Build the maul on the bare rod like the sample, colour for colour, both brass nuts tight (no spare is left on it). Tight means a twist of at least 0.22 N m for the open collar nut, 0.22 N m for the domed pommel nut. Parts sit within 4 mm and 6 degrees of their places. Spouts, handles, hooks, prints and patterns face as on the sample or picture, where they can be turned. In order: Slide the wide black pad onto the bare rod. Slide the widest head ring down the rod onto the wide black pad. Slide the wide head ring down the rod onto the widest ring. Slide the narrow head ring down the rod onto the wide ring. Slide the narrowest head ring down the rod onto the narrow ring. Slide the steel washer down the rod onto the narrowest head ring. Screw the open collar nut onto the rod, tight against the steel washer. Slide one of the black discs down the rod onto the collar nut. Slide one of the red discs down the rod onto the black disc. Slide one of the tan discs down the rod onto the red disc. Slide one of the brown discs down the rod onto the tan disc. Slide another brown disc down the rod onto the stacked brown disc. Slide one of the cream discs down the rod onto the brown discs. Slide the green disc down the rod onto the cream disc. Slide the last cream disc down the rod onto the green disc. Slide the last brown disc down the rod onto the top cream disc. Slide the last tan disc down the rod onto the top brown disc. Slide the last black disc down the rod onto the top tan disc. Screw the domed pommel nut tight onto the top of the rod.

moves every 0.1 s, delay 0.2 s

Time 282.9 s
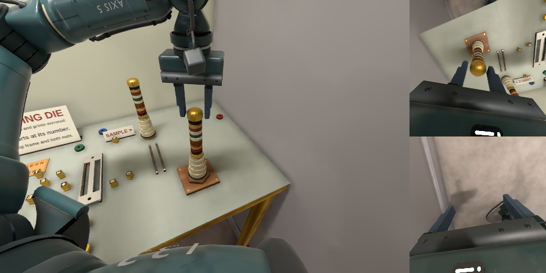C542 R581741181497598480417487445110e578613206 L496553329500600502400500504044e422515325 E521542

L500500500500446500500e499490496
Re500500500 L500500500500446500500
L500500500500447500500
L500500500500447500500
L500499500500446500500e499490495
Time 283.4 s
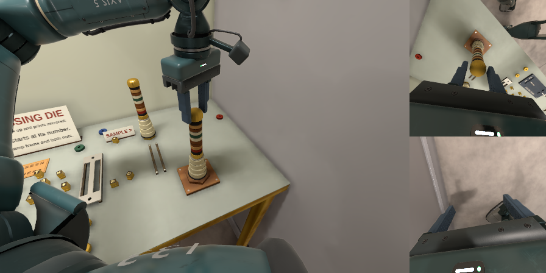C542 R581741181497598480417487445110e577613206 L496554329499600502444501417044e422511323 E521542

L500500499500446500500
L501500500500447500500
L500500500500447500500e499489494
L500500500501446500500
L500500500501446500500
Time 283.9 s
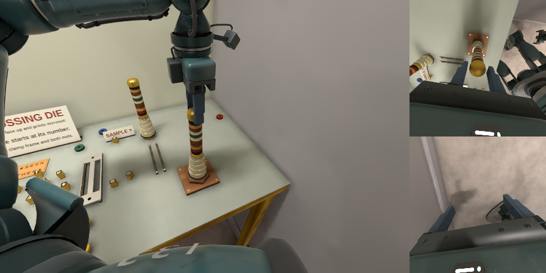C542 R581741181497598480417487445110e578613206 L496554329499600501540502409044e421507320 E521542

L500500500500446500500
L500500500500446500500e500489494
L500500500500447500500
L500499500500447500500
L500500500500446500500e501488492
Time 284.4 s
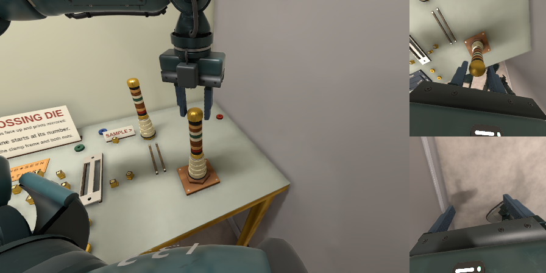C542 R582741181497598480417487445110e577613206 L496554329499600502599501487044e421501317 E521542

L500500500500446500500
L500500500500447500500
L500500500500448500500
L500500500500453500500e503487491
L500500500500461500500
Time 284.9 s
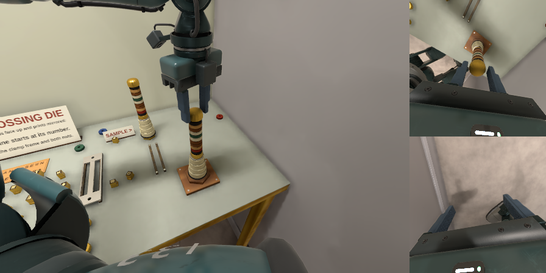C542 R581741181497598480417487445110e578613206 L496554329499600502564499577044e422495313 E521542

L500499500500471500500
L500500500500480500500
L500500500500485500500
L500500500500488500500
L500500500500492500500
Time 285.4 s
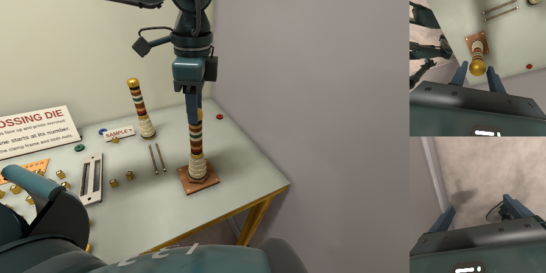C542 R581741181497598480417487445110e578613206 L496554329499600502511498599044e423490310 E521542

hold
hold
L500500500500501500482
hold
hold
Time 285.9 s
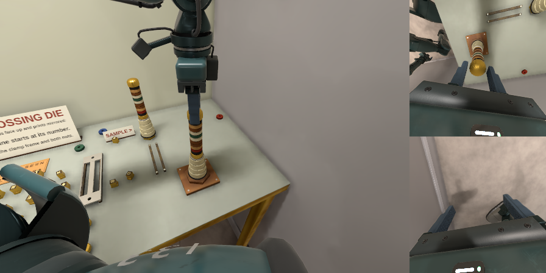C542 R581741181497598480417487445110e578613206 L496554329499600502501498600044e423489309 E521542

hold
hold
L500500500500506500500
L500500500500514500500
L500500500500524500500
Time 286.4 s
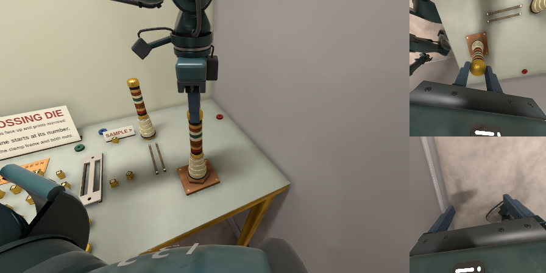C542 R581741181497598480417487445110e578613206 L496554329499600502502498600034e423489309 E521542

L500500500500532500500
L500500500500541500500
L500500501500549500500e497510507
L500500500500553500500
L500500500500553500500
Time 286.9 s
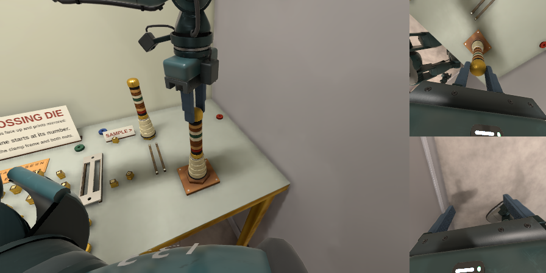C542 R581741181497598480417487445110e578613206 L496554329499600502558499582034e422493312 E521542

L500500500500553500500
L500500501500554500500e498510506
L500500500500554500500
L500500500500554500500
L500500500500554500500e499509505
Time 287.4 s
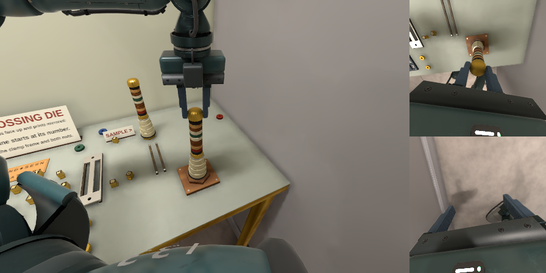C542 R581741181497598480417487445110e578613206 L496554329499600502600501494034e421499316 E521542

L500500500500553500500
L500500500500553500500
L500500500500554500500
L500500500500554500500e500508504
L501500500500554500500
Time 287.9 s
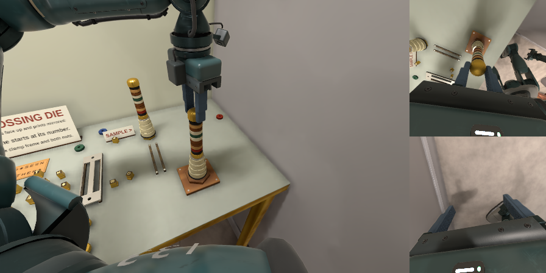C542 R581741181497598480417487445110e578613206 L496554329499600502549502413034e421505320 E521542

L501500500500554500500
L500500500500554500500e500508504
L500500500500553499500
L500500500500553500500
L501500500500554500500e502506503
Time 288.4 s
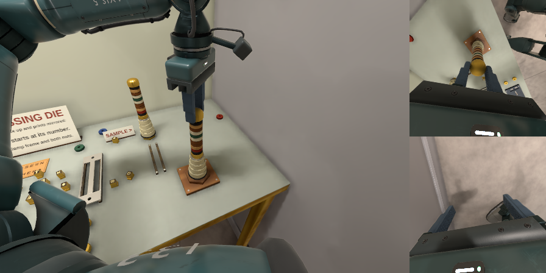C542 R582741181497598480417487445110e578613206 L496554329499600502451501413034e421510322 E521542

L501500500500554500500
L500500500500554500500
L500500500500554500500
L500500500500553500500e501507503
L500500499500553500500
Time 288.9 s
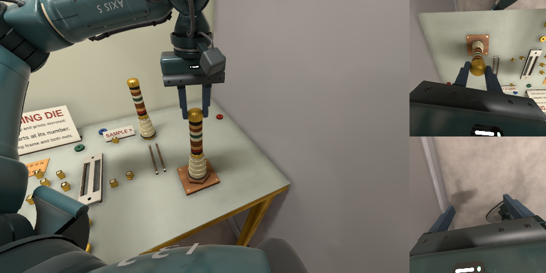C542 R581741181497598480417487445110e578613206 L496554329500600502400500495034e422515324 E521542

L500500499500553500500
L500500500500551500500e502506502
L500500500500544500500
L500500500500536500500
L500500500500527500500
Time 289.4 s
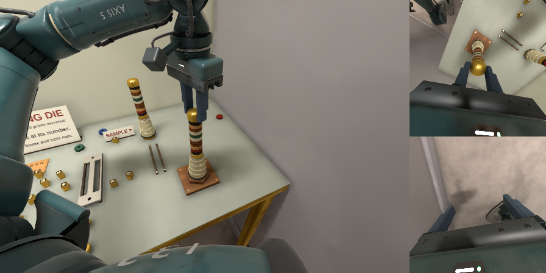C542 R581741181497598480417487445110e578613206 L496553329500600502439499580034e423519326 E521542

L500500500500518500500
L500500500500513500500
L500500500500512500500
L500500500500508500500
hold
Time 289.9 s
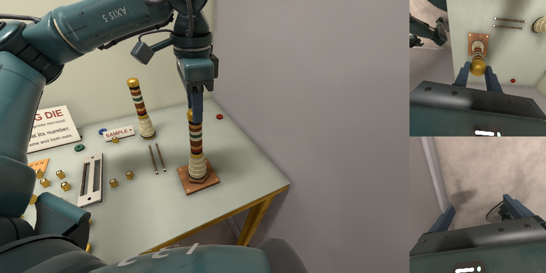C542 R581741181497598480417487445110e578613206 L496553329501600502476498597034e423521327 E521542

hold
L500500500500500500510
hold
hold
hold
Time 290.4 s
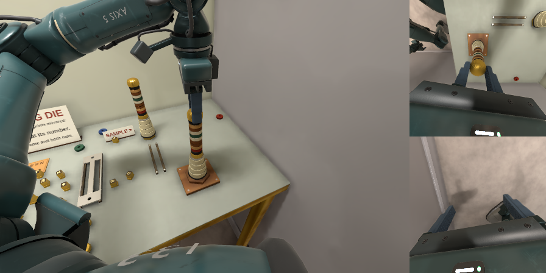C542 R581741181497598480417487445110e578613206 L496553329501600502481498598039e423521327 E521542

L500500500500497500500
L500500500500490500500e500496499
L500500500500481500500
L500500500500472500500
L500500500500463500500
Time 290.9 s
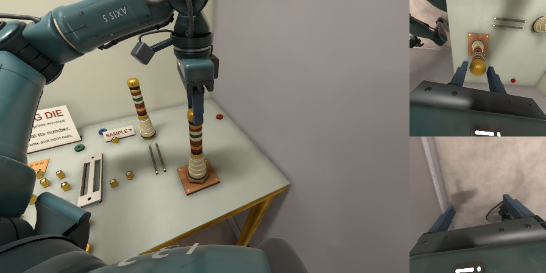C542 R581741181497598480417487445110e578613206 L496554329500600502471498596044e423521327 E521542

L500500500500455500500e498491497
Re501500500 L500500500500449500500
L500500500500447500500
L500500500500446500500
L500500500500446500500e498491496
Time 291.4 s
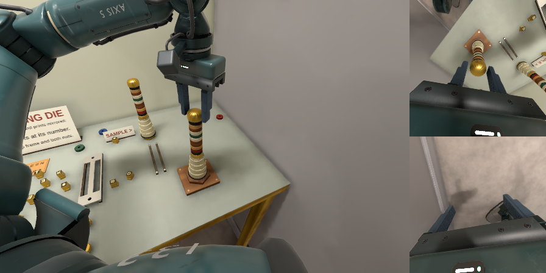C542 R581741181497598480417487445110e577613206 L496554329500600502411499546044e423517325 E521542

Re500500500 L500500500500447500500
L500499500500447500500
L500500500500446500500
L500500500500446500500
L500500500500447500500e498490495
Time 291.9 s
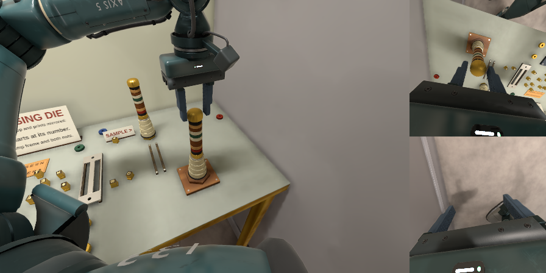C542 R581741181497598480417487445110e578613206 L496554329499600502414501449044e422513324 E521542

L500500500500447500500
L500500500500446499500
L500500500500446500500
L500500500500447500500e499489495
L500500500500447500500
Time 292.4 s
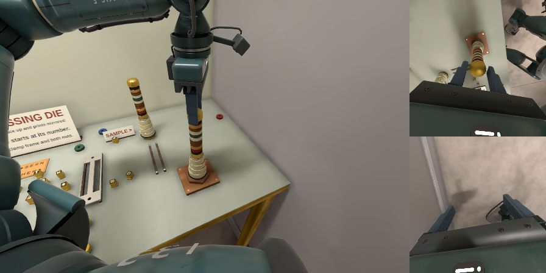C542 R581741181497598480417487445110e578613206 L496554329500600502498502400044e421509322 E521542

L500500499500446500500
L500500500500446500500
L500500500500447500500e501489493
Re505500501 L500500500500447500500
L500499500500446500500
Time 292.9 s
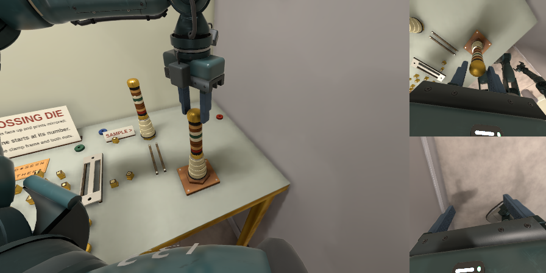C542 R581741181497598480417487445110e576613206 L496554329500600502584501445044e421504319 E521542

L500499500500446500500
L500500500500447500500
L500500500500447501500e502487493
Re500500500 L500500500500447501500
L500500500500449500500
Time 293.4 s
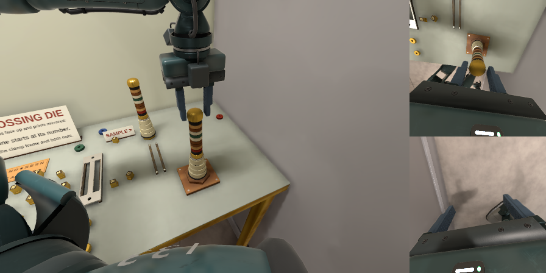C542 R581741181497598480417487445110e578613206 L496554329500600502591500542044e421498316 E521542

L500500500500454500500
L500500500500461500500
L500500500500470500500
L500500500500480500500e501493495
L500500500500486500500
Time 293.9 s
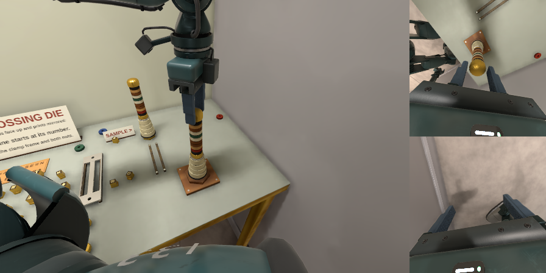C542 R581741181497598480417487445110e578613206 L496554329499600502529498596044e422492312 E521542

L500500500500488500500
L500500500500491500500
L500500500500495500500
hold
hold
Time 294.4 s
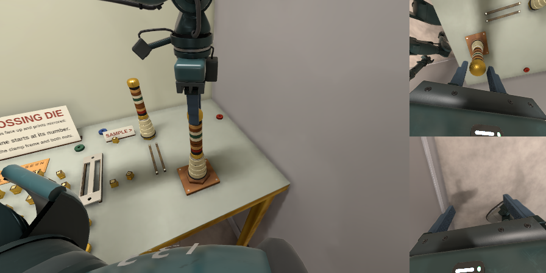C542 R581741181497598480417487445110e577613206 L496554329499600502505498600044e423490310 E521542

hold
L500500500500501500482
hold
hold
hold
hold
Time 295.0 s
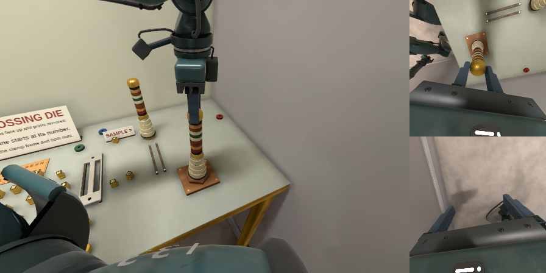C542 R581741181497598480417487445110e577613206 L496554329499600502505498600035e423490310 E521542

L500500500500506500500
L500500500500514500500
L500500500500524500500
L500500500500532500500
L500500501500541500500
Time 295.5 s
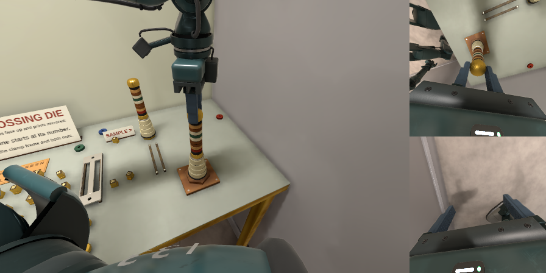C542 R581741181497598480417487445110e577613206 L496554329499600502520498598035e423491311 E521542

L500500501500549500500e497510507
L500500500500552500500
L500500500500553500500
L500500500500554500500
L500500500500554500500e499510506
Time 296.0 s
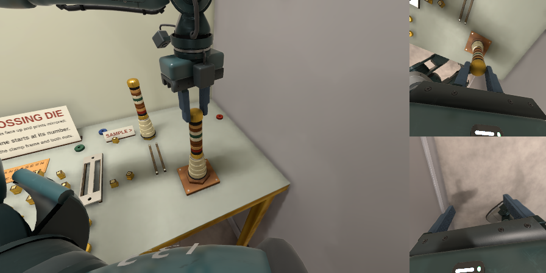C542 R581741181497598480417487445110e577613206 L496554329499600502587500550035e422496314 E521542

L500500500500554500500
L500500500500553500500
L500500500500553500500e500509505
L500500500500554500500
L500500500500554500500
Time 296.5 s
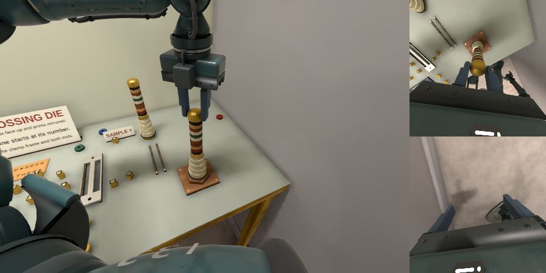C542 R581741181497598480417487445110e577613206 L496554329499600502588502453035e421503318 E521542

L500500500500554500500e501509505
L500500500500554500500
L501500500500554500500
L501500500500553500500e502507504
Re504500501 L501500500500553500500
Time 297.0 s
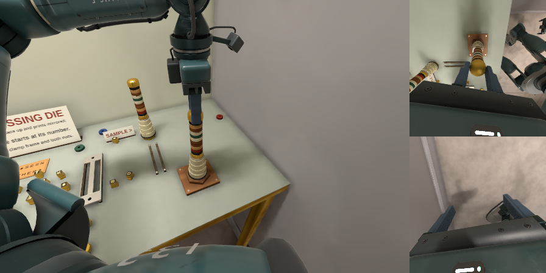C542 R581741181497598480417487445110e577613206 L496554329500600502506502400035e421508321 E521542

L500500500500554500500
L500500500500554500500
L500500500500554500500e501507503
L500500500500554500500
L500500500500553500500
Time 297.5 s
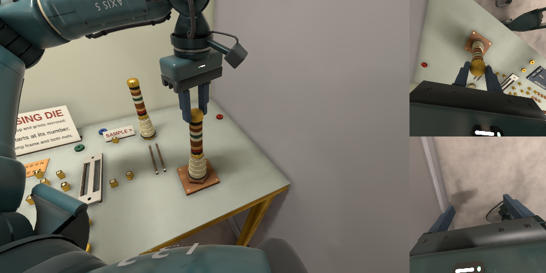C542 R581741181497598480417487445110e578613206 L496554329500600502419501442035e422513323 E521542

L500500500500553500500e501507503
L500500500500554500500
L501500500500554500500
L501500500500553500500e502507503
L500500500500550500500
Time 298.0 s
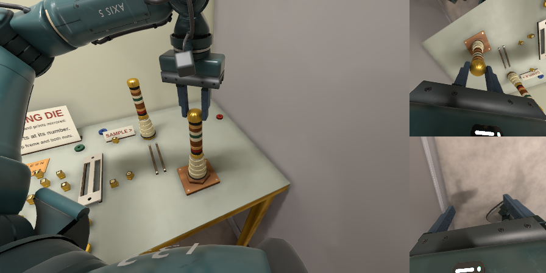C542 R581741181497598480417487445110e577613206 L496554329500600502407499538035e422517325 E521542

L500500500500544500500
L500500500500536500500
L500500500500527500500e501500500
L500500500500519500500
L500500500500513500500
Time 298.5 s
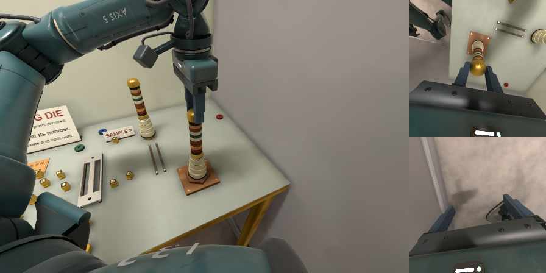C542 R581741181497598480417487445110e577613206 L496554329500600502464498593035e423521327 E521542

L500500500500511500500
L500500500500507500500
L500500500500503500500
hold
hold
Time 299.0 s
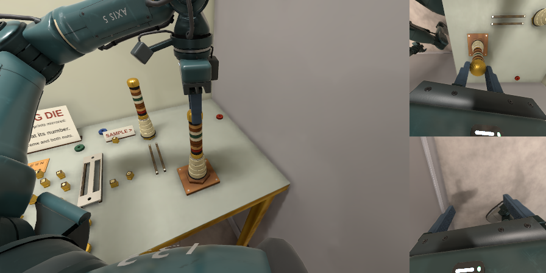C542 R581741181497598480417487445110e578613206 L496554329500600502484498599035e423521327 E521542

L500500500500500500510
L500500500500500500509
hold
hold
L500500500500497500500
L500500500500490500500
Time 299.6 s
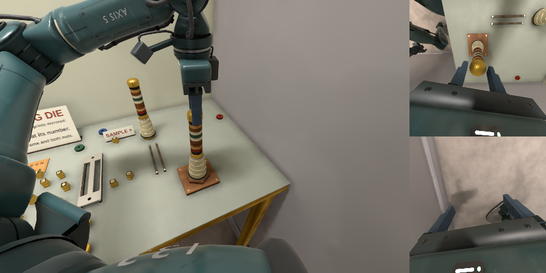C542 R581741181497598480417487445110e578613206 L496554329500600502484498599044e423521327 E521542

L500500500500481500500
L500500500500472500500
L500500500500464500500
L500500500500455500500e498492497
L500500500500449500500
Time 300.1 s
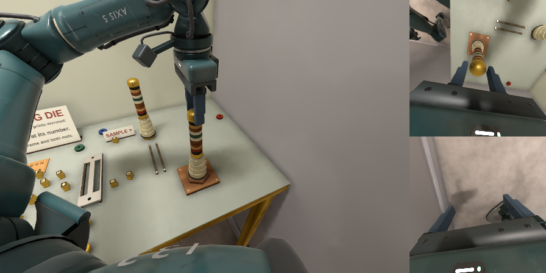C542 R581741181497598480417487445110e578613206 L496554329500600502458498591044e423520326 E521542

L500500500500447500500
L500500500500446500500e498492497
L500500500500446500500
L500499500500446500500
L500500500500446500500e498491496
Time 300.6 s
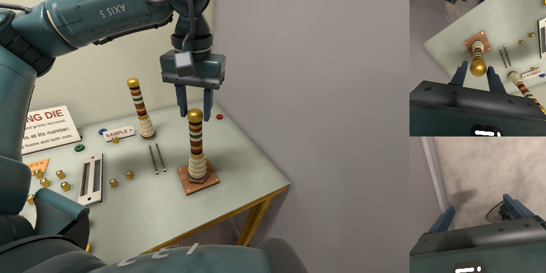C542 R582741181497598480417487445110e577613206 L496554329500600502402499520044e422517325 E521542

L500500500500447500500
L500500500500447500500
L500500500500446500500
L500500500500446500500e498490495
L500500500501447500500
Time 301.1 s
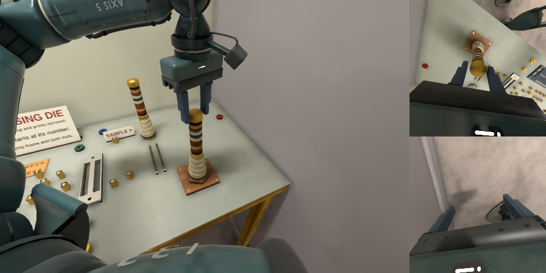C542 R581741181497598480417487445110e577613206 L496554329500600502431501428044e422512323 E521542

L500499500501447500500
L500500500500446500500e499490495
L500500500500446500500
L500500500500447500500
L500500500500447500500
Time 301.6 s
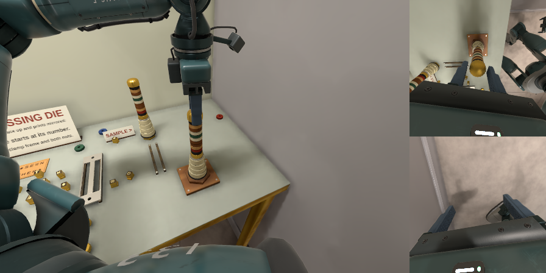C542 R581741181497598480417487445110e578613206 L496554329499600502525502403044e421507321 E521542

L500500500500446500500e499489494
L500500500500446500500
L500500500500447500500
L500500500501447500500
L500500500501446500500e501487492
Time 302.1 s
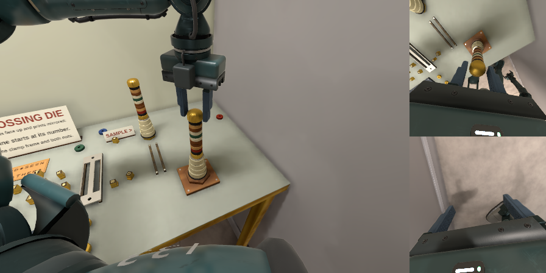C542 R581741181497598480417487445110e577613206 L496554329499600502595501470044e421502318 E521542

L500500500500446500500
L500499500500447500500
L500500500500448500500
L500500500500452500500e502488491
Re503500500 L500500500500459500500
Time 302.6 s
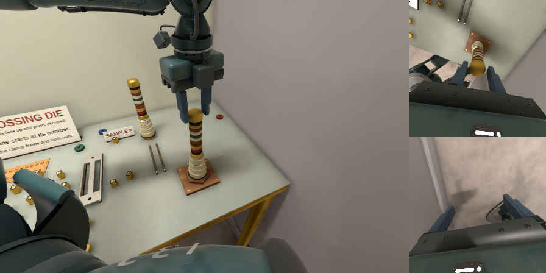C542 R581741181497598480417487445110e577613206 L496554329499600502576499564044e422496314 E521542

L500499500500468500500
L500500500500477500500
L500500500500484500500
L500500500500488500500
L500500500500491500500
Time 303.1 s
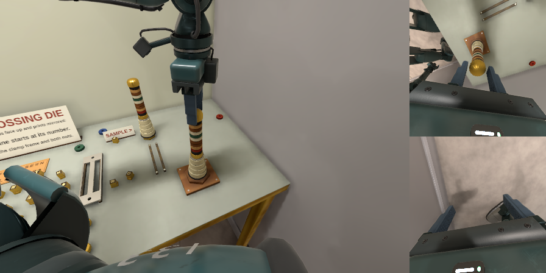C542 R581741181497598480417487445110e578613206 L496554329499600502517498599044e423491311 E521542

L500500500500495500500
hold
hold
L500500500500501500482
hold
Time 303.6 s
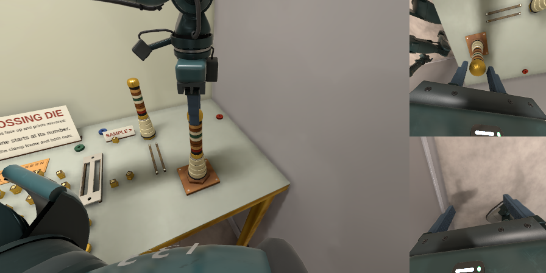C542 R581741181497598480417487445110e578613206 L496554329499600502503498600044e423490310 E521542

L500500500500500500500
hold
L500500500500503500500
L500500500500510500500
L500500500500519500500
